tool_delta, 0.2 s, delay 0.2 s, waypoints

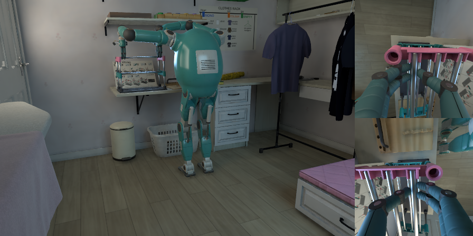R -173 8 2381, -7 99 13, 34 14 -93, 10, tips 0 -14 144, 12 13 146, -12 13 146. L -476 10 2269, -5 99 14, -33 -15 93, 10, tips 0 14 145, 12 -13 146, -12 -13 147. Base. Camera 1067, -1 24 97, 100 2 0

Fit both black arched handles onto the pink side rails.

R499496470500500500522t500489501i500511500m500511500 L478507471501499499524t500512500i500488500m500487500 B500500500
